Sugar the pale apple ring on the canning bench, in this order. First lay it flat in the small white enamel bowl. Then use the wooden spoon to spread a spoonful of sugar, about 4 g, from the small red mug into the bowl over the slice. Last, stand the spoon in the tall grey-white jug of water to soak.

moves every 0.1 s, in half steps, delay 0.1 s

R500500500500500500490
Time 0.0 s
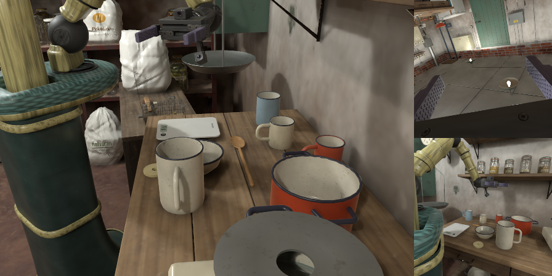C526 R475526427457506410590498457110e460461505

R497510499505500493500
R496526500513498482500
R492546497524498467500
R492566497533500456500
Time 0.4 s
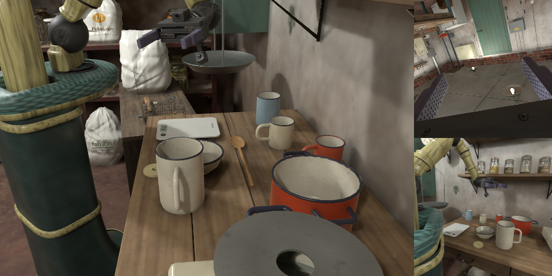C526 R475531427459517410590493457100e458460504

R490576498539500448500
R489582501543502444500
R487584505548506444500
R485586510548508444500
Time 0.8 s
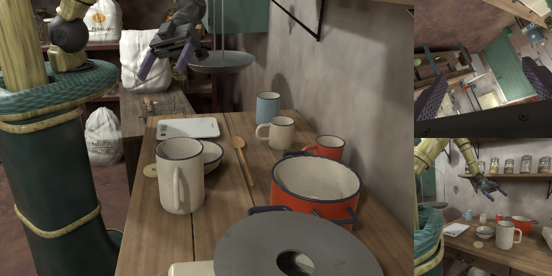C526 R472548427472556422582472450100e449454499

R481588516548508446500
R478590523549510447500
R475584526546512454500
R475572526542510463500
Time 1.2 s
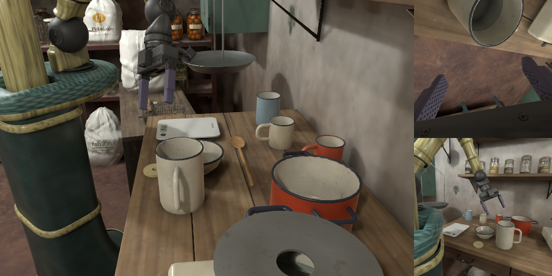C526 R467570432499588453561463430100e441451488

R477564525537508467500
R474566529536508470500e530526471
R468570534539510471500e543540462
R467572537541510470500
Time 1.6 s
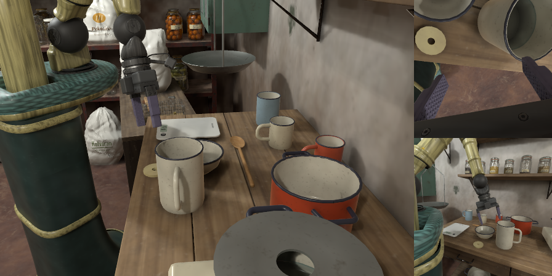C526 R462583437516596476550471418100e443454483

R465576536544512468500
R459582539550512465500
R463572537545510470500
R473552530535508477500
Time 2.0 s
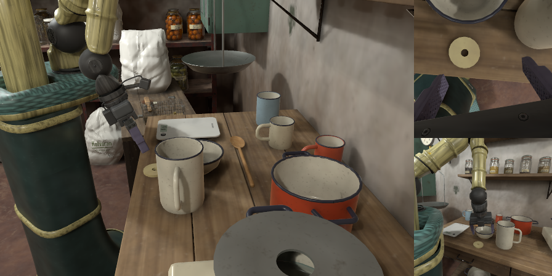C526 R453601446540591508535493407100e448473455

R485528519522504486500
R495510507
hold
hold
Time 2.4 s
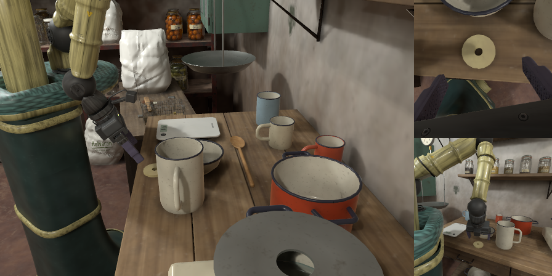C526 R451605449546587516533500406100e445479447

R514518509500500500480
R529538517
R541550524
R545554526
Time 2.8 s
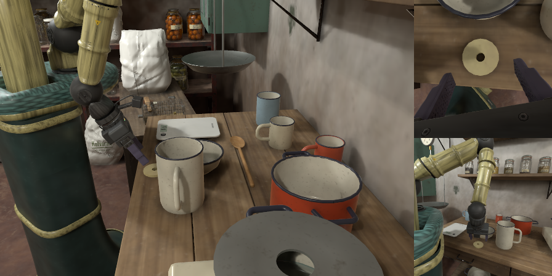C526 R456610451546587516533500406080e449483447

R535550520
R520542508
R507532501
R507526505500500500500
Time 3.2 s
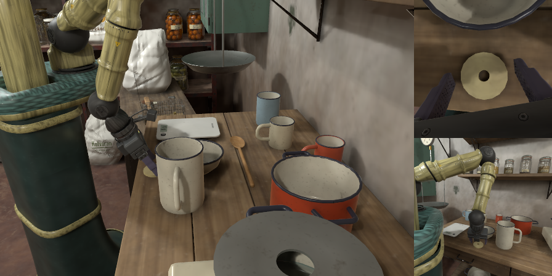C526 R462621454546587516533500406080e458494447

R505514506
R505506504
hold
hold
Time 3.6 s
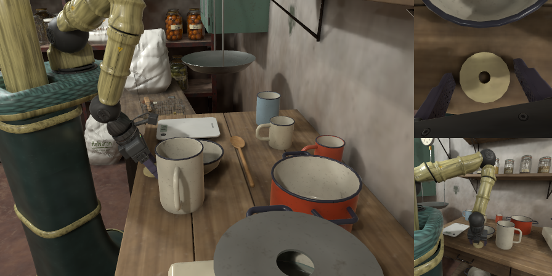C526 R462622455545588516533500406079e460497446

R506502503499500498497
R506498503
R504498500499502498497
hold
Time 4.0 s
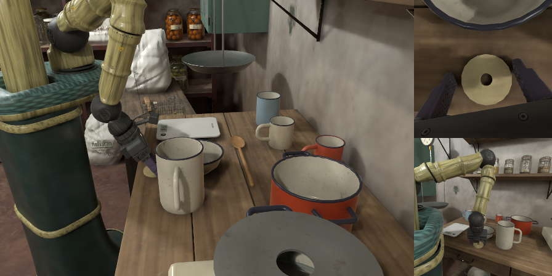C526 R463622455546587517534500406073e460497447

R499498498500500500497
hold
R499498498500500500497
hold
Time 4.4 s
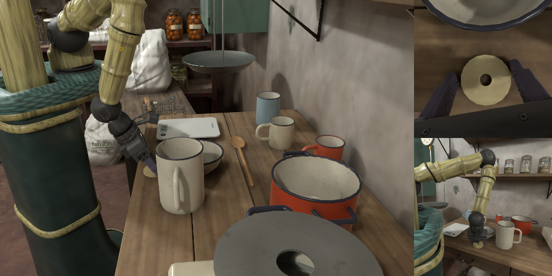C526 R463622455546587516533500406067e460497447

R500500500500500500497
hold
R500500500500500500497
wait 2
R500474500
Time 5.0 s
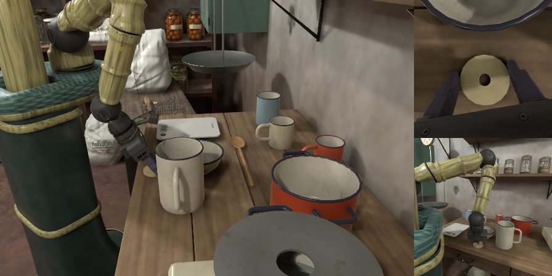C526 R463622455546587516533500406063e460497447

R502446499
R507422501500502500500
R522414502500504500500
R555436505500508500500
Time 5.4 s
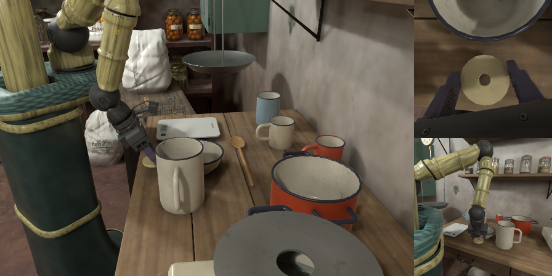C526 R464612455546587516532500405062e456485451

R587466507500512500500
R603486508500514500500
R599492508500512500500
R581494508500510500500
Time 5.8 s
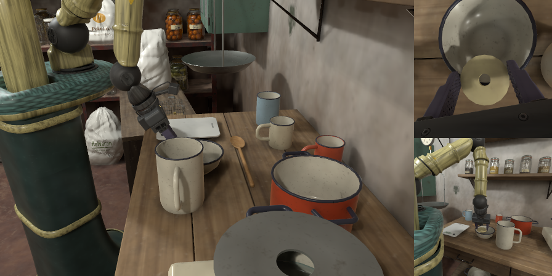C526 R480603456547588512525500403062e457475463

R559496505500510500500
R533498503
hold
hold
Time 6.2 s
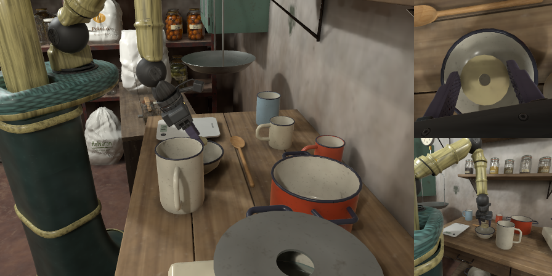C526 R493602458547588509518500402062e460474468

R497500499
hold
hold
R497500499
hold
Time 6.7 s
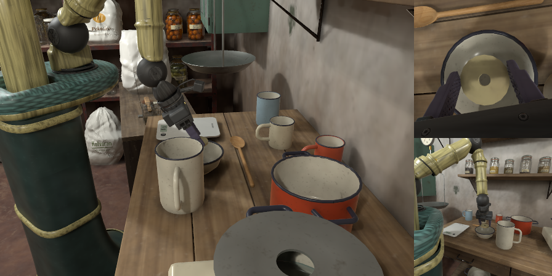C526 R493602458547588509518500402062e460474468

R499500498
hold
hold
hold
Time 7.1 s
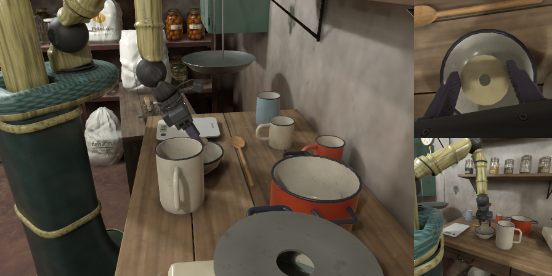C526 R493602457547588509518500402062e460474468

R500524500
R500550500
R500562500
R497562499
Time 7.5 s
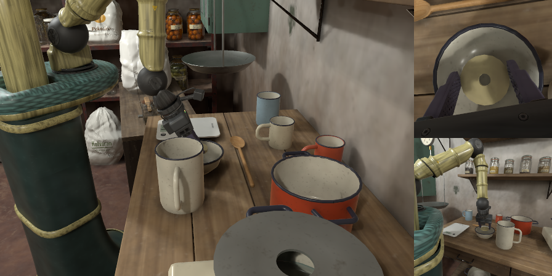C526 R493609457547588509519500402062e464480467

R497552499
R500536500
R500526500
R500520500
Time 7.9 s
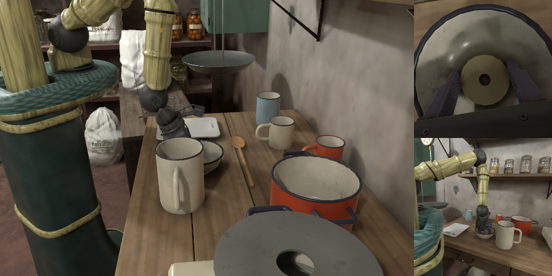C526 R493619457547588509519500402062e470490465

R500512500
R498504501
hold
R498502501500500500500
R498502501500500500497
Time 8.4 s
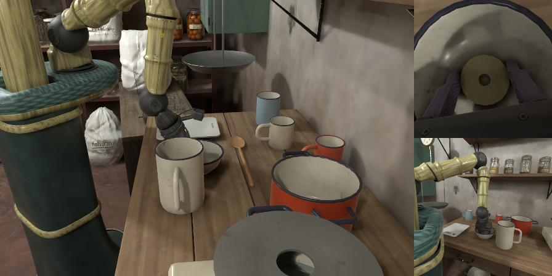C526 R493621457548587509519500402062e471493464

R498502501500500500505
hold
hold
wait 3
R500470500
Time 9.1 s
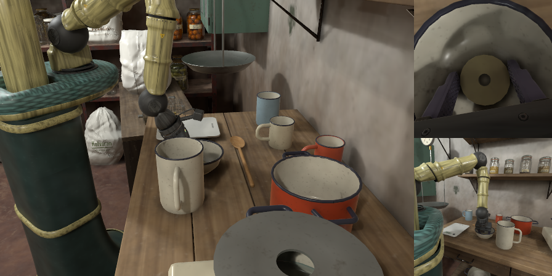C526 R493621457548587509519500402064e471494464

R500438500
R500414500
R502410499498498501500
R517432489489482506500
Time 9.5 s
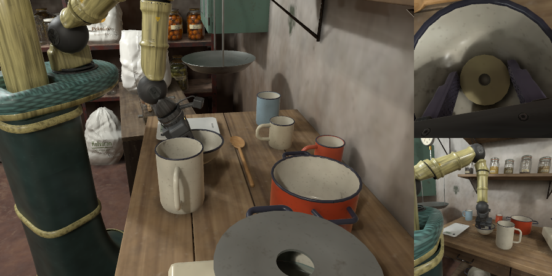C526 R493610457548587509519500402064e465482466

R532462479477466512500
R546488472469454514500
R551506469465448516500
R549510468468448517500e538522534
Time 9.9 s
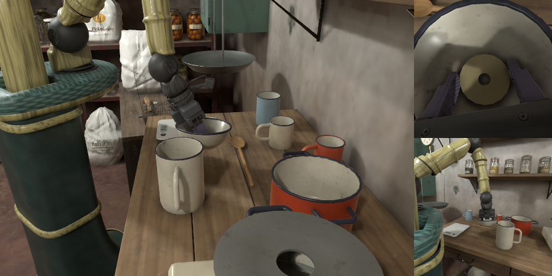C526 R500601452538592504545485412064e462474472

R544510468471450517500e557532563
R546510472473448521500e566544576
R548512471473444523500e564554571
R548512466474442525500e555562559
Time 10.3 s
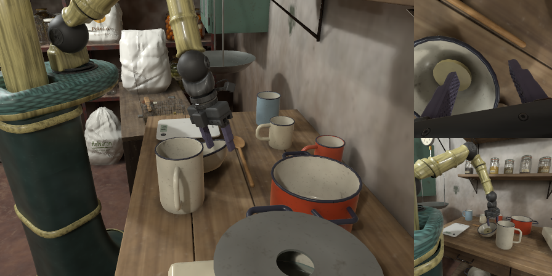C526 R510603446526596497574478437067e472480482

R550512465477442525500
R549512468480442526500
R545510470483446524500
R536508474486454521500
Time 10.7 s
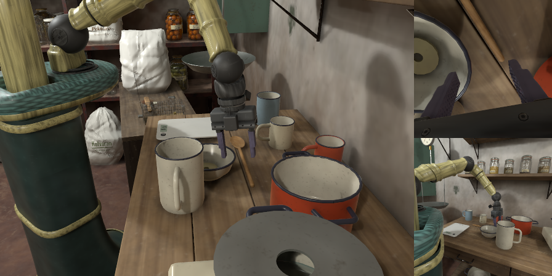C526 R521605438510599488597488479067e483495493

R527506479490466516500
R516504487496480509500
R506502495497492504500
hold
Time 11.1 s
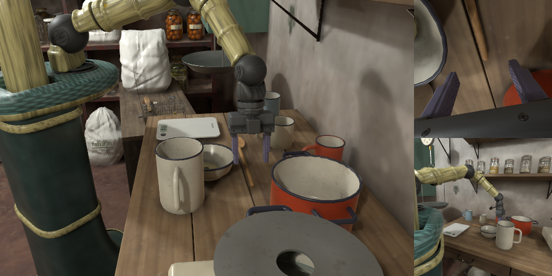C526 R527607434501599483600500506067e487505494

hold
hold
hold
hold
hold
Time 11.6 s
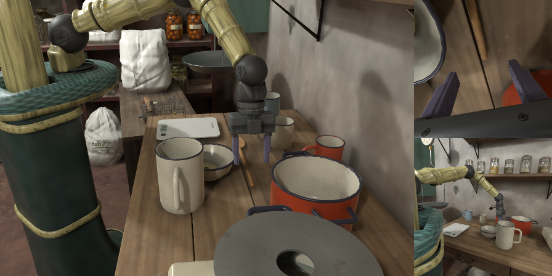C526 R528607434501598482600500507067e487505495

hold
R502528495496500500460
R503558489490500498460
R505568488488500499468e513550500
R503560489491500500500
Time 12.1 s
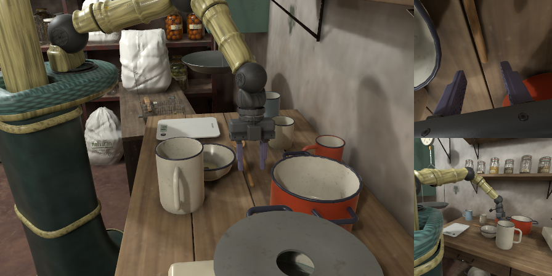C526 R528615432502597478600500507027e489513495

R499548489495500498500
R501532493
R500518496
hold
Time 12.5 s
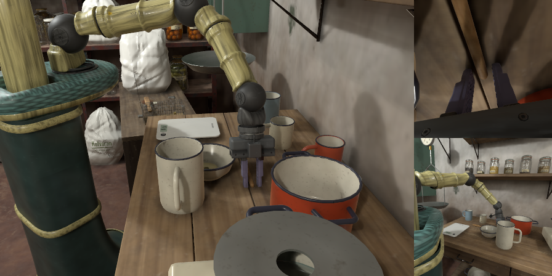C526 R528623431502597474600500507026e490518494

hold
R501506497500500500497
R501502497500500500496
R501500497
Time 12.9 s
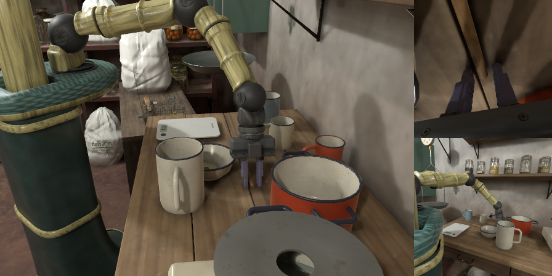C526 R528623431502597475600500507024e490518494

R499500498500500500497
hold
R499500498500500500497
hold
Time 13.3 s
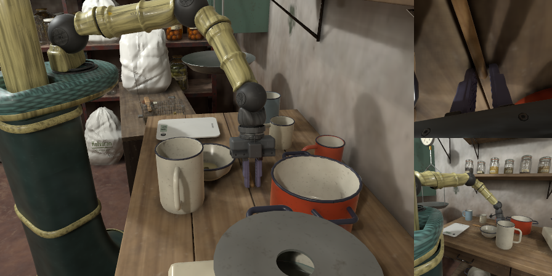C526 R529623430502597475600500507015e490518494

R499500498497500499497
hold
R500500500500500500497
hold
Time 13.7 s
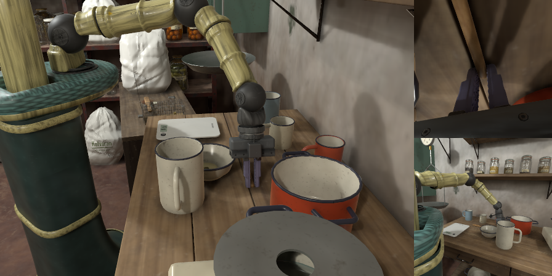C526 R528623430502596474600500507013e491518494

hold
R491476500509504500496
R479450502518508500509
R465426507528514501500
